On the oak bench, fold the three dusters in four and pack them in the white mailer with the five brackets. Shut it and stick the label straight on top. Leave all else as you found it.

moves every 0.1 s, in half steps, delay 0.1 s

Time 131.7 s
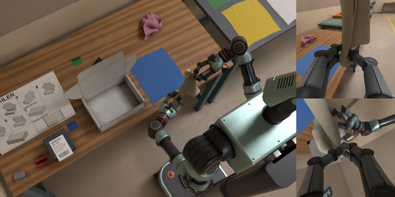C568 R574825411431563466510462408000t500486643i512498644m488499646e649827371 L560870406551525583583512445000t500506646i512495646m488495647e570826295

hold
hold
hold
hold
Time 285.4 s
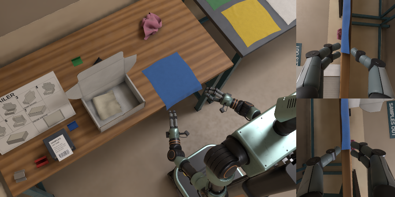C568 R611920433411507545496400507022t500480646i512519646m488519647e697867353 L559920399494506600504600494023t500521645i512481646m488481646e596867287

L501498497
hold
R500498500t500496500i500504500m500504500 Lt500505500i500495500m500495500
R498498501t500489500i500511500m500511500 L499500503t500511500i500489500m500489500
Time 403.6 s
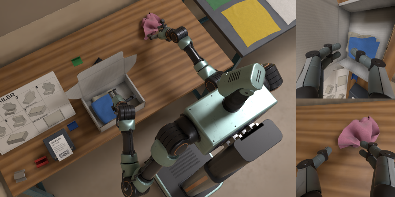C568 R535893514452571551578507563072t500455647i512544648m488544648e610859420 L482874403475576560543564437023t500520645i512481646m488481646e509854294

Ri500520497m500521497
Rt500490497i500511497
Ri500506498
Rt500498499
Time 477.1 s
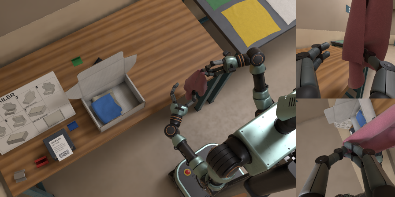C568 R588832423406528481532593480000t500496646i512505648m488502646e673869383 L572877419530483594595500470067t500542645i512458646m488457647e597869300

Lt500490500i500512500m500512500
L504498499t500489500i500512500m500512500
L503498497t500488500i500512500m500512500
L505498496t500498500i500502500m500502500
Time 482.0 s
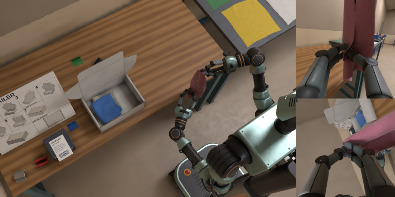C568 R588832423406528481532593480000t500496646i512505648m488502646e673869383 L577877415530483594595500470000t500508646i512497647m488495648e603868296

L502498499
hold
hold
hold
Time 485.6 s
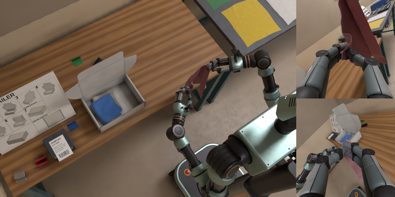C568 R596836429405531497511542590000t500496646i512503648m488505647e690870384 L570861411528505596580555474000t500507646i512498646m488495648e596867289

R508504504534494501500 L494482494499498515500
R509506503534494501500 L494484494499498517500
R509506503534494501500 L494484496499498517500
R509506503532494502500 L495484497499498515500
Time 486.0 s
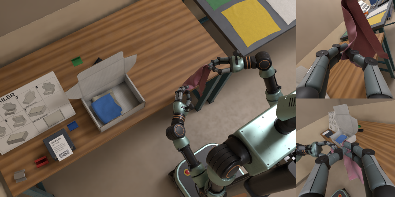C568 R597838431405531500507522597000t500496646i512503648m488505647e693870384 L569859411526509596574562474000t500507646i512498646m488495648e595867288

R508504506532494502500 L494484496499498515500
R508506506532494502500 L492484496499498515500
R508506504534494500500 L494484496499498515500
R508504504534494501500 L494486496499498517500
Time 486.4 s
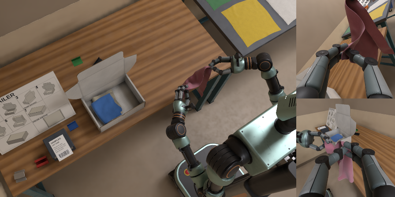C568 R599839432405530503503498600000t500496646i512503648m488505647e698869383 L567856410523513596567570475000t500507646i512498646m488495648e593867288

R508504504534496501500 L494486496499498517500
R509506503534496501500 L494486496499498517500
R507504502534494500500 L496486495499500515500
R507504502533494498500 L496488495499500515500
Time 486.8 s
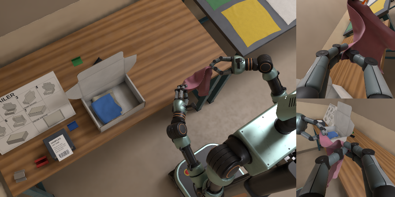C568 R601841433404528507498471596000t500496645i512503648m488506647e703868382 L566853410521516596557578475000t500507646i512498646m488495648e591867288

R508504504533496498500 L494488496499498515500
R508504504533496498500 L495488497501498516500
R507504502535496497500 L497488497501498516500
R507504502535496497500 L497490497499498515500
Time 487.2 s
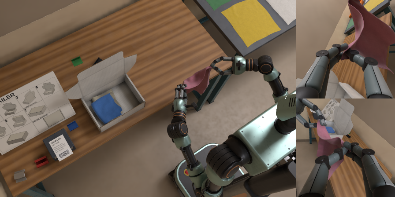C568 R602842434405528510495452587000t500496645i512503648m488506647e705868381 L564851409518518597549583475000t500507646i512498646m488495648e591868288

R507506502533496498500 L496488495499498515500
R508506504533496498500 L494488496499498515500
R508506504533496498500 L494490496499498517500
R507504502533496498500 L497490497499498517500
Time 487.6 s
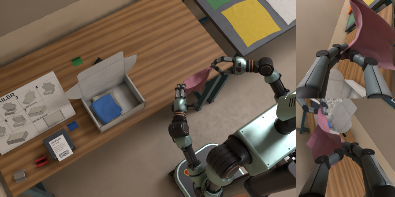C568 R603843436405527514491430571000t500497645i512503647m488506647e708867379 L563849409514521597539589475000t500507646i512498646m488495648e591868289

R507504502535494497500 L497490497499498515500
R507504502535494497500 L497490497499498515500
R507506502533496498500 L495490497499500517500
R507504502533496498500 L495492497499500515500
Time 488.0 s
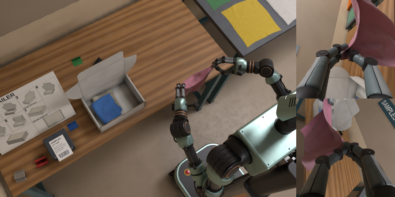C568 R604844437405526517487417554000t500497645i512503647m488506647e710867378 L562848409510523597530592475000t500507646i512498646m488495648e592868290

R505504503533496498500 L496492495499498515500
R505504503531496498500 L497492497499498515500
R507504502527498498500 L499494496500498513500
R504504501518498498500 L499496498499498509500
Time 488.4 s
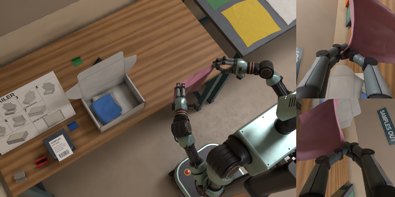C568 R605846438405523520484406531000t500497645i512502647m488506647e713866376 L561846408507525597519595474000t500507646i512498646m488495648e594868292

R502502499510498499500 L499498498499500504500
R502500499 L499496498501500502500
R502498499502500499500
hold
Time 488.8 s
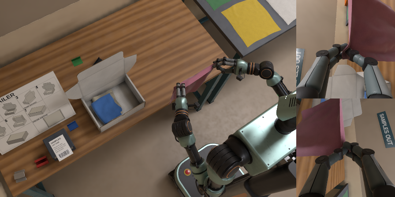C568 R606846438405523520483405527000t500497645i512502647m488506647e714865376 L561846408506526597517595474000t500507646i512498646m488495648e594868292

R501498497
hold
hold
hold
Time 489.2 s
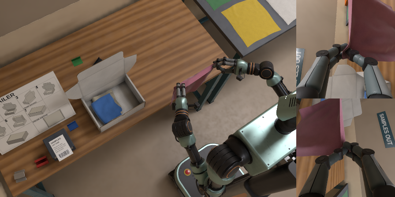C568 R606846438405523521483405526000t500497645i512502647m488506647e714865376 L561846408506526597517595474000t500507646i512498646m488495648e595868292

hold
hold
hold
hold
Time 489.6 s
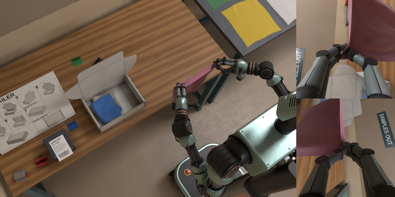C568 R606846438405523521483405526000t500497645i512502647m488506647e714865376 L561846408506526597517595474000t500507646i512498646m488495648e595868292

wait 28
R504502492 L504502492
R506508487503500501500 L508508487501500502500
R512516479505502503500 L515518480503500503500
R516526472 L521526474
R518538471504502501500 L522536470503500503500
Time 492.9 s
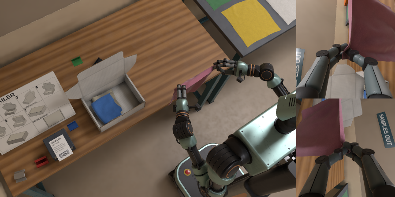C568 R607848436405522521484405525000t500497645i512502647m488506647e715865372 L562848406505525597516595475000t500507646i512498646m488495648e598867289

R517546474504502501500 L518544473503500503500
R514556479503502501500 L515556476503498501500
R510560484 L511558482
R505558490500502500500 L508558487500498500500
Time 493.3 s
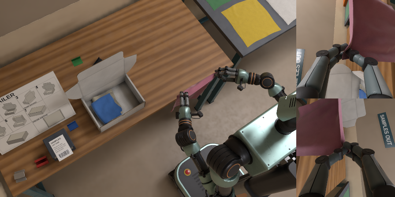C568 R610858430405520523485404523000t500497645i512502647m488506647e718862360 L566857401504523597515596477000t500507646i512499646m488495648e606863280

R501552497499504498500 L504554494498498501500
R488540514496504495500 L492544513496496499500
R477534533494502494500 L479536532491496497500
R468526549491502492500 L471528545490496495500
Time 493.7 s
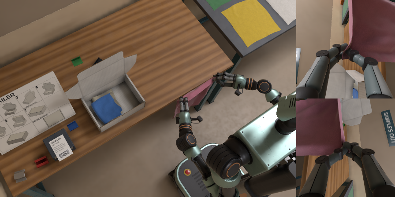C568 R610869430406522525484404524000t500497645i512502647m488506647e715862354 L567869400503524597515596476000t500507646i512499646m488495648e610861279

R466522551491502492500 L466522551490496495500
R466518549494502494500 L466518549491496497500
R468514549494502494500 L467514547492498496500
R469512548494500494500 L469512546492498496500
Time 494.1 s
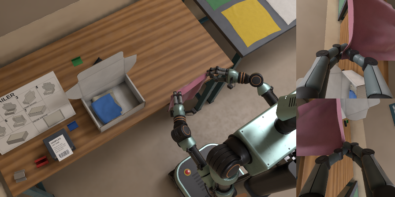C568 R603874441407527525481407530000t500497645i512502647m488506647e704867363 L560874411501531595519593470000t500507646i512498646m488495648e605866291

R469510546494500496500 L469510546492498496500
R468510549494502496500 L468510549492498496500
R469512548494502496500 L468512549492498496500
R471514545494502496500 L469512546494498496500
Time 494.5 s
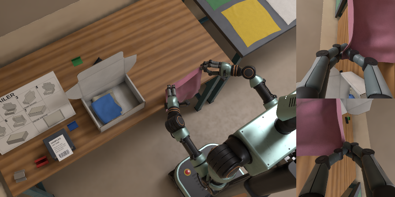C568 R596877451408532524478409534000t500497645i512502647m488506647e695870373 L553877421501536593522591465000t500507646i512498646m488495648e597869302

R471514545494502496500 L468514544495498497500
R469516546494502496500 L468516544495500497500
R469518546496502495500 L469518546495500497500
R470520544496500495500 L470520544495498497500
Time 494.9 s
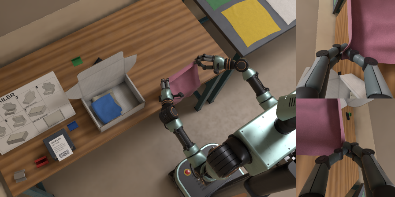C568 R590881461409535523475411539000t500497645i512503648m488505647e687870382 L546881431501539592525589462000t500507646i512498646m488495648e590870312

R470520544496500495500 L470520544493498498500
R471520545494502496500 L471520545493498498500
R471518545 L470518544495498497500
R471518545497502497500 L468520544495498497500
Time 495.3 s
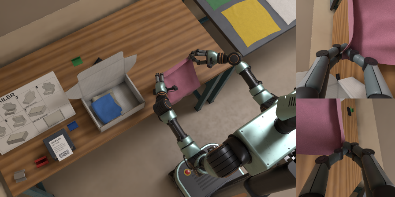C568 R583886471411539522472413542000t500497645i512503648m488505647e679868392 L540886441501543590527587458000t500507646i512498646m488495648e583869322

R472520543494502496500t500512494i500489494m500489495 L469520542495500497500
R473518538494500496500t500510495i500490495m500491496 L473516538495500497500
R477514533494500496500 L477512533495500497500
R485508524 L485508524495500497500
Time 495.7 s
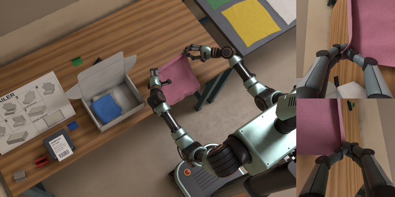C568 R577890481412542521471416545000t500497645i512503648m488505647e672864401 L534890450502546589529584455000t500507646i512498646m488495648e576866332

R492504513 L490504514
R497500505499500498500
L500498500500498500500
hold
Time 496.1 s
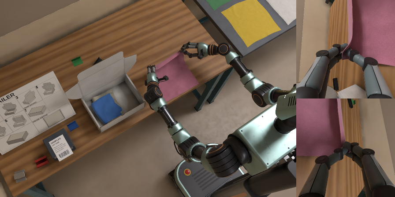C568 R574892484412544520469417547000t500497645i512503648m488505647e669862405 L531892454503548587530583453000t500507646i512498646m488495648e573864336

hold
L501498497
hold
hold
R501496497
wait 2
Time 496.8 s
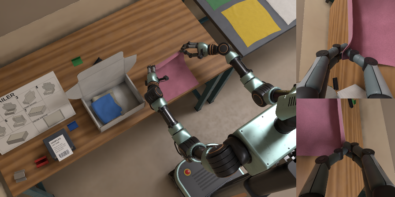C568 R574892484413544521469417547000t500497645i512503648m488505647e669862405 L531892454502548587530583453000t500507646i512498646m488495648e573864336

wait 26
R503496495 L503496495
R507494489501500502500 L505494490
R512490479503502501500 L510490480503500501500
R517488474503502503500 L516488472
R518488467503500503500 L520488466503500503500
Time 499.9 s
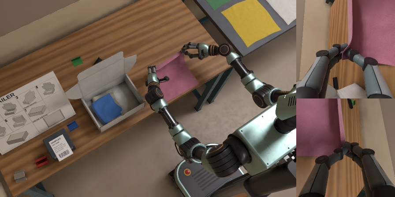C568 R576891483413544521470417546000t500497645i512503648m488505647e670863403 L532891452502548588530583454000t500507646i512498646m488495648e574865334

R524492463505500503500 L524492463505500503500
R525498460 L525498462
R525504462503500503500 L525504462503500501500
R525510462 L525510462503502501500
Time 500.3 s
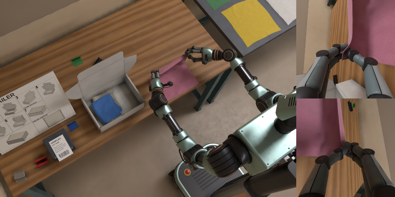C568 R580890476412542523471415544000t500497645i512503648m488505647e675867396 L536890445501546589529585456000t500507646i512498646m488495648e579868327

R525514462503500501500 L525514462503502503500
R524514465503500501500 L524514463503500503500
R524518463503500503500 L524518463
R522518465 L524518465
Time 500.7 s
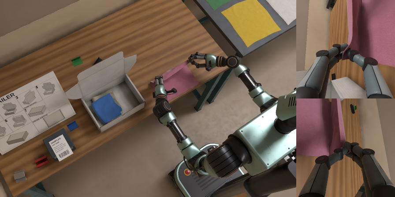C568 R585893468411540524472414543000t500497645i512503648m488505647e681869388 L541893438501544590527586457000t500507646i512498646m488495648e585870319

R521520468 L523520467502500499500
R522522470 L522522470
R522526470 L520526470
R518524473 L518524473
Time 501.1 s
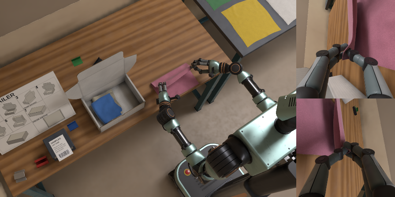C568 R590898460411539524473413542000t500497645i512503648m488505647e686870380 L546898430501543590528586458000t500507646i512498646m488495648e591870310

R515522476 L515524476
R509516482 L511516484
R505510490 L507510489
L503504495
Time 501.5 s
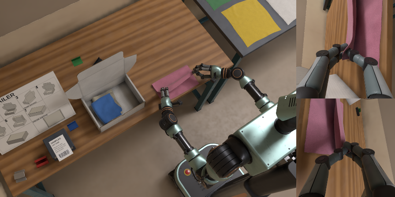C568 R592902456411539524473413542000t500497645i512503648m488505647e688870377 L549902426501543590528587458000t500507646i512498646m488495648e593870307

R503500497
hold
L501498497
hold
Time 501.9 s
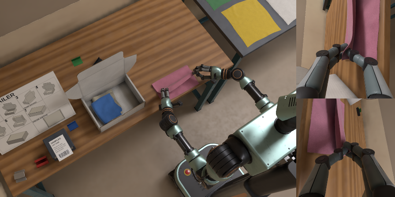C568 R593903456411539524473413542000t500497645i512503648m488505647e689870376 L549903426501543590528587458000t500507646i512498646m488495648e593870307

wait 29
R501500497499500498500 L501500497498500501500
R503502495 L501502496497500499500
R503506491497500497500 L498506494495500497500
R506510485494500496500 L498510492494500496500
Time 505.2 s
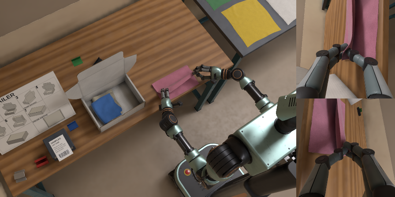C568 R593904455412540523472414543000t500497645i512503648m488505647e689870376 L549904425501545589528585456000t500507646i512498646m488495648e592870307

R506512481492498494500 L499512490492500496500
R508516479489498493500 L499514490490500495500
R508516480489500493500 L499514490489500493500
R508516480489500493500 L499514490490500495500
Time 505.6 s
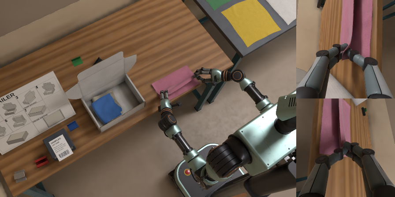C568 R594907452413545520468418548000t500497645i512503648m488505647e689870374 L549907423503550587531582452000t500507646i512498646m488495648e591870307

R506514481491500492500 L501514489492500494500
R507512483494500494500 L501510491492500496500
R506506487494500496500 L500506494494500496500
R504502492 L501502496
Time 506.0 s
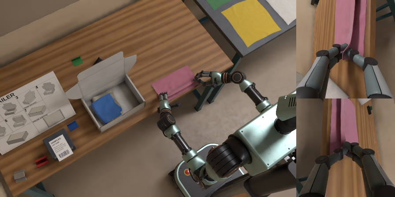C568 R595910448415550517465423553000t500497645i512503648m488505647e689870372 L549910422505555583534577447000t500507646i512498646m488495648e590870307

R501500497
hold
hold
hold
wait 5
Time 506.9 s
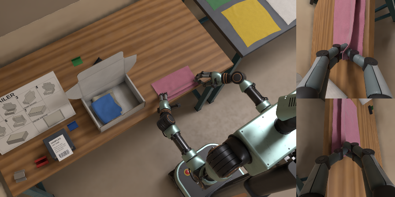C568 R596910448416551517464423553000t500497645i512503648m488505647e689870372 L549910421505555583535577446000t500507646i512498646m488495648e590870307

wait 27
R501496497t500508496i500492496m500493496 Lt500481489i500512493m500517491
R503496497t500498499i500502498m500501498 L499496498t500493495i500500497m500505496
R503494497t500487500i500512499m500510499 L499494498t500508499i500487500m500491499
R503494497t500483501i500515499m500513500 L501492497t500513500i500483501m500487499
R501494497t500483501i500515499m500513500 Lt500515501i500484501m500485500
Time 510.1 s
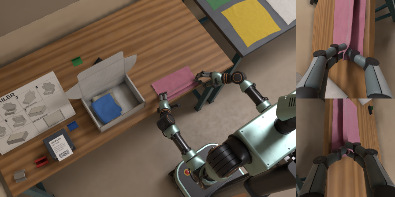C568 R596910447416551517464423553002t500491645i512509647m488510646e689870372 L549910421505555583535577446000t500509644i512492645m488492646e589870307

R501494497t500492500i500508500m500507500 L502494499t500509501i500491501m500491500
R501494497m500503500 L500494500t500503500i500497500m500497500
R503494497 L501494497
R506496494 L503496491
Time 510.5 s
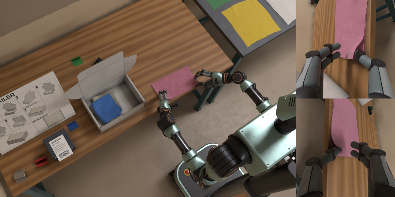C568 R596909447416551517464423553023t500479645i512520646m488519646e689870372 L549909421505555583535577446023t500521645i512481646m488481646e590870307

R513496489i500499500 L505498484
R522494482 L508494474
R525490479 L512490467
R519484481497500497500 L512486471497502497500
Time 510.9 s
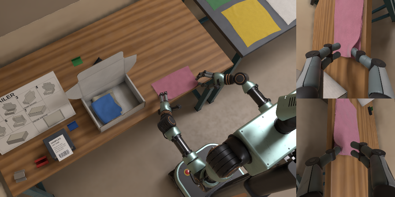C568 R599908445416551517464423553023t500479645i512519646m488519646e692870370 L550908418505556583535577446023t500520645i512481646m488481646e590870304

R509474489492500494500 L508478480496502493500
R499462498488502489500 L503462497492504488500
R493454504487502485500 L502452506488506483500
R487462506485504486500 L499460511486506482500
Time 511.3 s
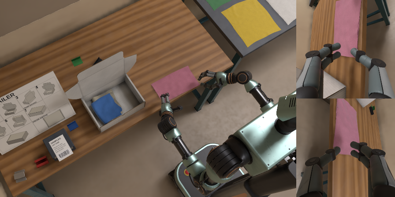C568 R600901443420558514460430559023t500479645i512519646m488519646e692870370 L551901415512560579539570441023t500520645i512481646m488481646e588870302

R485482507485504486500 L502482512486504483500
R482492510485504486500 L504492520488506483500
R477496514485502486500 L504498526488506483500
R473498519484502484500 L503500535489506485500
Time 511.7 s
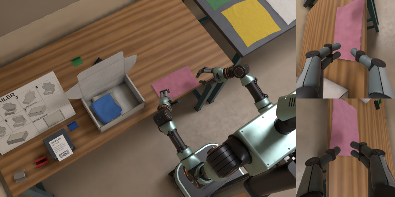C568 R597899445425566510456440567023t500479645i512519646m488519646e685870373 L552899418522564574544561434023t500520645i512481646m488481646e583870308

R468500523486502483500 L506502542489504485500
R463504529487504485500 L505504549489504485500
R461504530487504485500 L505504553489506485500
R461504530487502487500 L507504553491506484500
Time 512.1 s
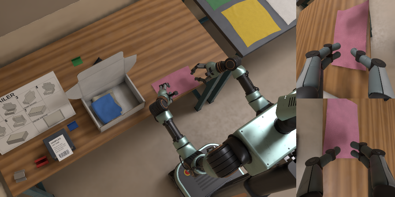C568 R589900451434575503451454574023t500479645i512519646m488519646e671868384 L553900429533567566548548427023t500520645i512481646m488481646e578868324

R464504526488502489500 L505506549491504486500
R475504519491502492500 L506504536493502492500
R485502513496502495500 L505500522496502495500
R495500504 L504498507
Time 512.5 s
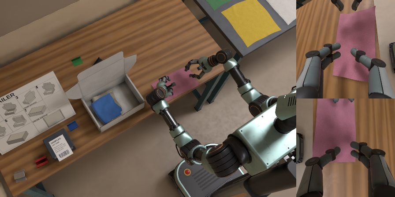C568 R584901456439579498449462577023t500479645i512519646m488519646e665866391 L554901437539568562550541424023t500520645i512481646m488481646e575866333

hold
R501498497500500500500
hold
L500500500
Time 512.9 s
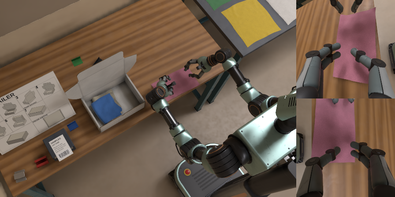C568 R583901456439579498449463578023t500479645i512519646m488519646e663865392 L555901437540568562550541423023t500520645i512481646m488481646e575865334

R502500499 L500502500
R502504499 L500506500
R500512500 L498512501
R498520501 L497520503
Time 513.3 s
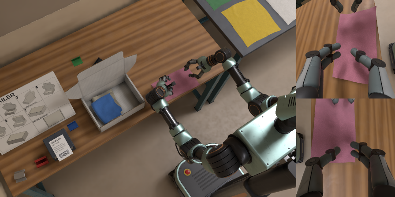C568 R583902456439579498449463578023t500479645i512519646m488519646e663865392 L554903438540568562550540423023t500520645i512481646m488481646e574865334

R499526503 L496526506
R499528503 L497528505500498500500
R501526502 L497526505
R500522500 L499522503
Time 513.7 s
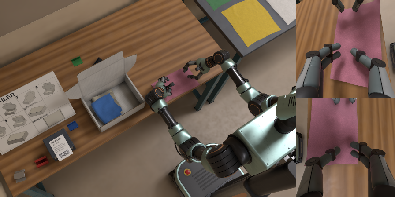C568 R582909457439579498449463578023t500479645i512519646m488519646e664865393 L553909439539568562550540424023t500520645i512481646m488481646e573864336

R500516500 L499514503501500502500
R500510500 L498508501
L500504500
hold
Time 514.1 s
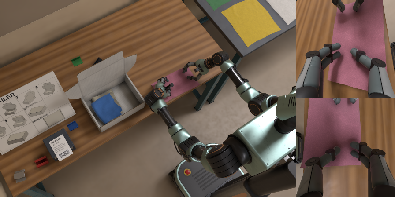C568 R582911457439579498449463578023t500479645i512519646m488519646e664865393 L553912440539568562550541424022t500520645i512481646m488481646e573864336

hold
Lt500500501
hold
R501502497 L502500499
R501504497 L502502499
R501504497
R501504497t500500501
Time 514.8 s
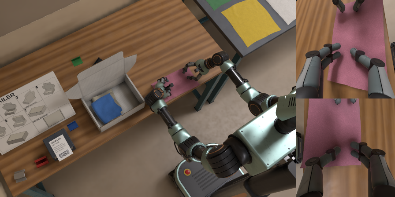C568 R582912457439579498449463578022t500480645i512519646m488519646e664865393 L553912440539568562550541424021t500519645i512481646m488481646e573864337

R501504497 L499502504t500502501
R503502495 L497502509
R502502493 L494502513t500503501
R503504491t500497501 L492502515
